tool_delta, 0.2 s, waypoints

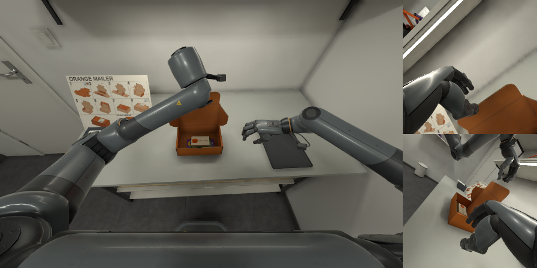R 223 497 357, -33 94 10, -90 -34 27, 38, tips 17 19 124, 26 74 125, 6 74 125, -15 75 121. L -23 298 482, -1 94 34, 3 34 -94, 33, tips 17 -22 123, 26 -72 124, 6 -71 125, -15 -72 121. Base. Head 0 52. Camera 1444, 0 79 62, 100 0 0

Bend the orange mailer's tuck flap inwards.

R501502501501500500499t500500500i500501500m500500500r500500500 L497500501500500500499t500500500i500500500m500501500r500500500 B500500501 E500500
